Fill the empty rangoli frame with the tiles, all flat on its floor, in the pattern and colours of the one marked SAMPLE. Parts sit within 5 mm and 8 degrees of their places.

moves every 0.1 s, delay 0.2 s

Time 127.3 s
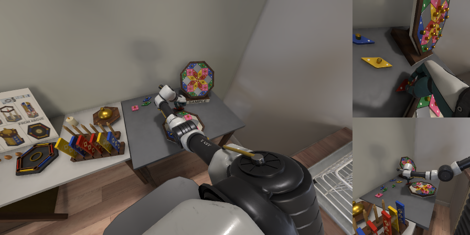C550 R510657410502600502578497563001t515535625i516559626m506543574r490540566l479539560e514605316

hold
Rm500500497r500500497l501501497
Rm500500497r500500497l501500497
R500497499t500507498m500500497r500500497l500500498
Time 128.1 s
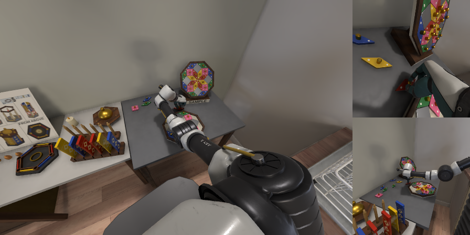C550 R510657410502600502578497563000t515536624i516559625m506544568r491540559l479540554e514605316

Rm500500497l500501498
R500495498m500500497r499501499
R500492498
R500486499
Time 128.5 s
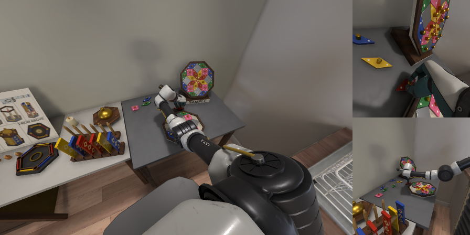C550 R510657410502600502578497563001t515536624i516559625m507544564r490541557l479541552e514605316

R500480499m500501499r500501499l500501499
R501475496500498500500
R503474491500496500500
R506478484500492500500
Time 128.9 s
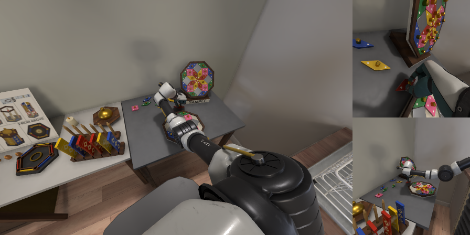C550 R510650409502600502577497563001t515536624i516559625m507545563r490542556l478542551e515606315

R509482477500488500500
R511488471500484500500
R513492468500482500500
R514496467500481500500
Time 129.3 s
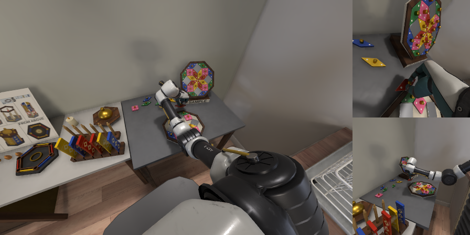C550 R513643402502600503567497574001t515536624i516559625m507545563r490542556l478542551e523615308

R514498465500480500500
R514498466500480500500
R513498466499480500500
R513499467499481500500
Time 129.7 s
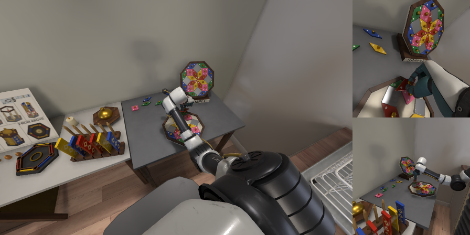C550 R520643387501600503541497591001t515536624i516559625m507545563r490542556l478542551e537625296

R512501469500483500500
R510504474500486500500
R507509481500489500500
R504512488500493500500
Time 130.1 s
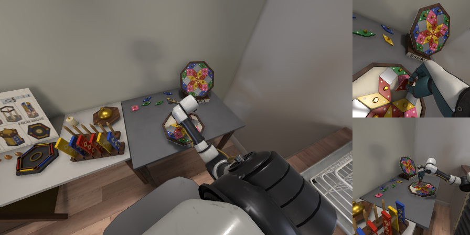C550 R524644376501600503520497598001t515536624i516559625m507545563r490542556l478542551e554628286

R501513494
R500509498
hold
hold
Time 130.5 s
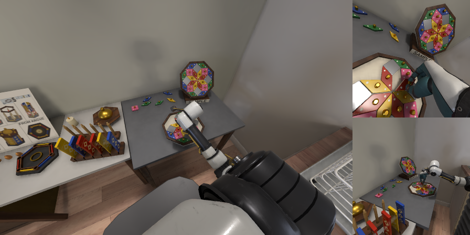C550 R525649374500600503515497599001t515536624i516559625m507545563r490542556l478542551e559628282

hold
R499499499
hold
R499500499
R499501500500499500500
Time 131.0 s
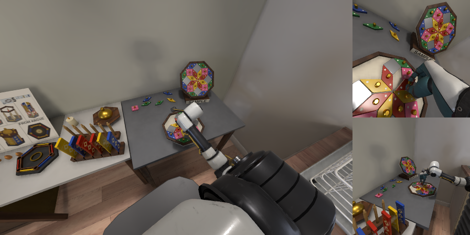C550 R525650374500600503515497599001t515536624i516559625m507545563r490542556l478542551e559628282

R500504500
R500507499
R500508499
R499506499
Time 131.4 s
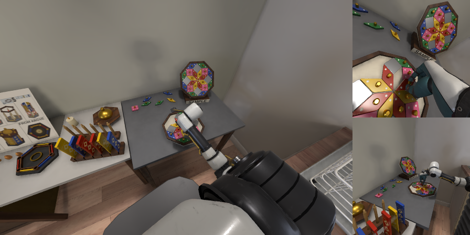C550 R525652374500600503514497599001t515536624i516559625m507545563r490542556l478542551e560628281

R499504499
hold
hold
hold
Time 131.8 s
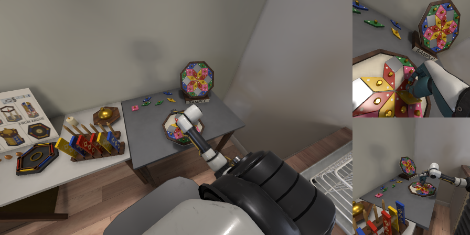C550 R525654374500600503514497599001t515536624i516559625m507545563r490542556l478542551e559629280

hold
Rt501503499i501496499
R500498499t501500500i500499500
Rt500498500i500502500
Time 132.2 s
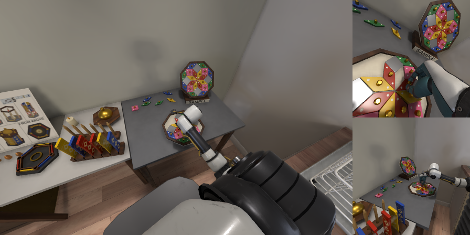C550 R525654374500600503514497599001t515536624i516559625m507545563r490542556l478542551e559629280

R500497499t499496500i499504500
R499495499t499490500i499510500m500500502r500499502l500499501
R499491499m500497504r500497503l501497503
R499486499i500505500m500500505r500499506l500499504
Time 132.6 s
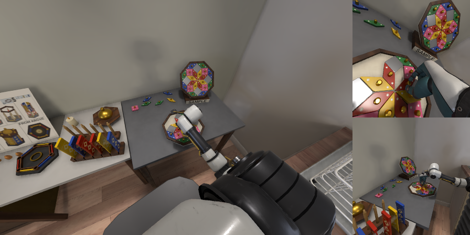C550 R525653374500600503514497599008t515531624i515564626m507545563r490542556l478542551e559629280

R499481500m500498505r500499504l500499503
R497477505500499500500m500500503r500500503l501499505
R495476511500498500500m500500502r500500502l501499504
R491476519500496500500m500500502r500500502l501500504
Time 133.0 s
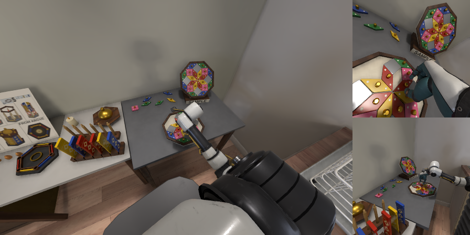C550 R525647374500600503514497599016t514525624i515569626m507543569r490540562l478539556e560628283

R487477526500494500500m500500502r500500502
R485476532500493500500m500500502r500500502l500500501
R484476535500493500500m500500502r500500502
R484476536500492500500m500500502
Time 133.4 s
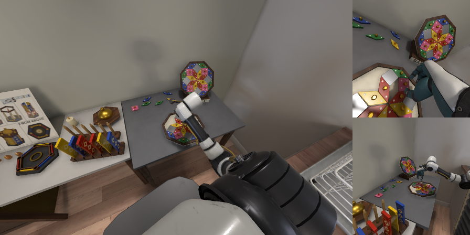C550 R520638384500600503507497600016t514525624i515569626m507543571r490540565l479539559e554624294

R483476535500492500500m499500502
R484479532501493500500m499501502
R486483529501494500500
R489491522501495500500m500501501
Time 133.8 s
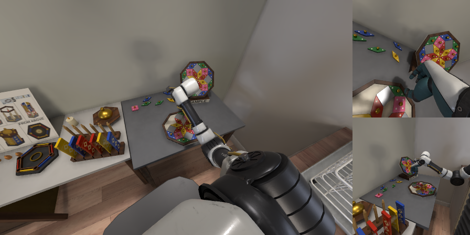C550 R514630398500600502496498600016t514525624i515570626m506543574r490540566l479539560e544618307

R492495516501496500500
R496498507
hold
hold
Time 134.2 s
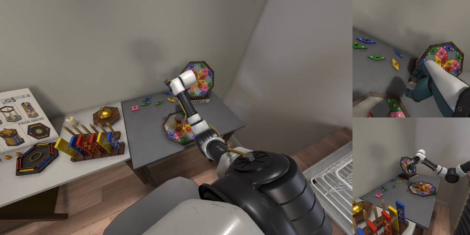C550 R511628406500600503491497600017t514525624i515570626m506544574r490540566l479539560e539614312

B500499501
B502492508
B504479521
B507465536
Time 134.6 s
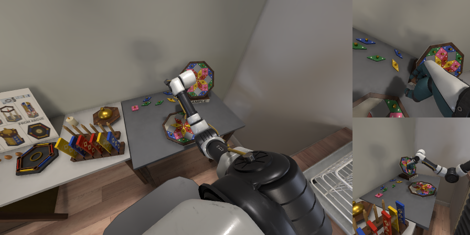C550 R511627406500600503491497600017t514525624i515570626m506544574r490540566l479539560e539614313

B510456545
B511454546
B509460541
B506472530
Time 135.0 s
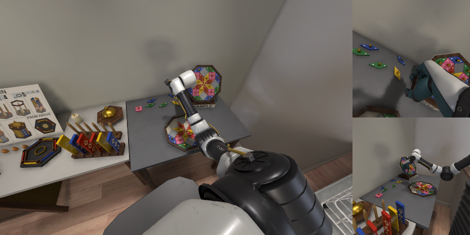C550 R511628406499600503491497600017t514525624i515570626m506544574r490540566l479539560e538614312

B503486515
hold
hold
hold
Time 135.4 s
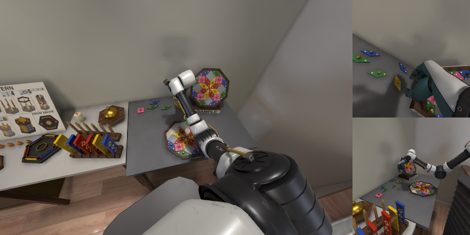C550 R510627404500600503491497600017t514525624i515570626m506544574r490540566l479539560e537614310

hold
hold
hold
hold
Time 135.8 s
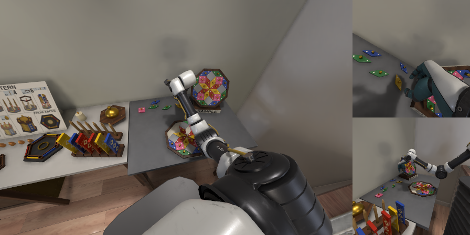C550 R511628406500600503491497600017t514525624i515570626m506544574r490540566l479539560e539614312

hold
hold
hold
R500498499
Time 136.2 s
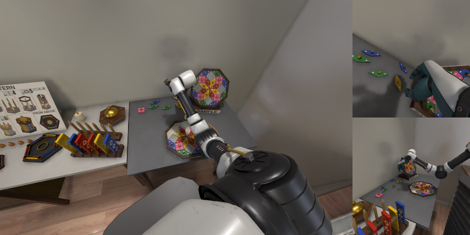C550 R511627406500600503491497600017t514525624i515570626m506544574r490540566l479539560e539614312

R500497499
Re501504504
Re501508505
Re501511507
Re501511508
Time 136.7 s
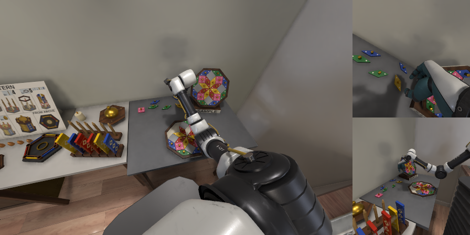C550 R511626405500600503491497600017t514525624i515570626m506544574r490540566l479539560e539613312

R500496499e501513510
Re501515511
Re500515512
Re500516512
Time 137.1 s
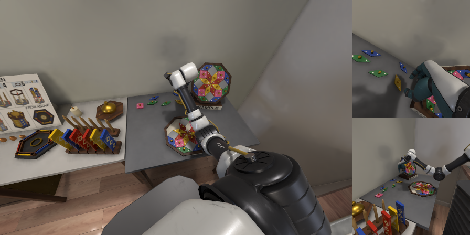C551 R513618403500600503491497600017t514525624i515570626m506544574r490540566l479539560e540611313

Re500515513
Re500516513
Re499515513
Re499514513
